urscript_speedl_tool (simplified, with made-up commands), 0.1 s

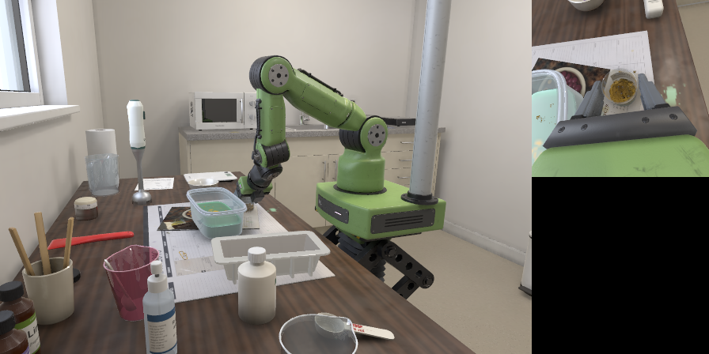R -64 324 1118, -32 64 70, 91 0 41, 61. Camera 367, 0 22 98, 100 -1 0

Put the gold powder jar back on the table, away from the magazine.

speedl(in_tool([-0.009, 0.003, 0.004, 0.00, 0.00, 0.00]), a=5)
rq_move(97)
